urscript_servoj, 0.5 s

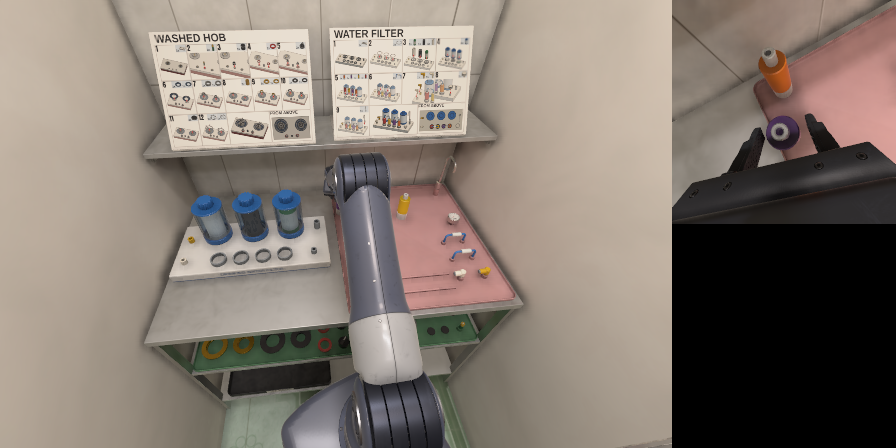R joints 17 64 53 -16 30 26, 742 -247 85, 48 -30 -82, -53 -85 0, 61. Torso joints 509. Base. Camera 16 118 738, 64 -30 -70, -43 -90 0
servoj([0.3050, 1.1204, 0.9255, -0.2867, 0.5203, 0.4561])
rq_move(114)
set_torso([0.509])
set_base([0.000, 0.000, 0.0000])

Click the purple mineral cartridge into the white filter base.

servoj([0.3060, 1.1323, 0.9144, -0.2872, 0.5178, 0.4563])
rq_move(188)
